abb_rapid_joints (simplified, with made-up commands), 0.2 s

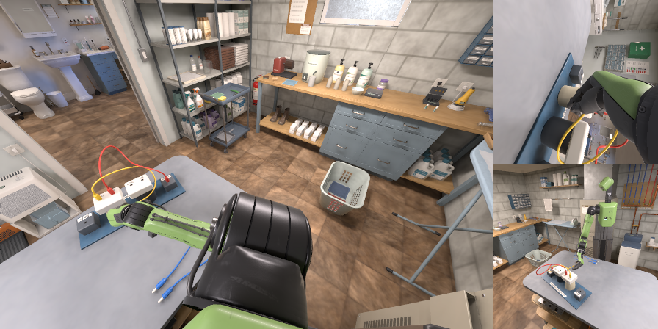R joints 11 16 101 -56 -50, 596 -318 102, 42 -67 -62, 82 57 -7, 0, tips 15 47 124, 25 48 125, 6 46 125, -10 43 56. Torso joints 817. Base. Head -77 44. Camera 68 -81 696, 16 -70 -69, -98 -22 0
MoveAbsJ [11.0,15.6,100.8,-55.7,-49.7], v10, fine, tool0;
g_MoveTo 0.0;
Set_thumb [15.5,47.0,124.4];
Set_index [25.4,48.0,125.0];
Set_middle [5.5,46.2,125.2];
Set_ring [-10.1,43.0,55.5];
Set_torso [817.0];
Set_base [0.0,0.0,0.0];
Set_head [-77.5,44.0];

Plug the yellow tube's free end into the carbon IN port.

MoveAbsJ [14.6,11.4,94.1,-56.8,-53.4], v200, fine, tool0;
Set_thumb [18.1,75.2,110.8];
Set_index [18.4,33.0,117.6];
Set_middle [4.6,33.3,117.3];
Set_ring [-10.0,42.8,55.6];
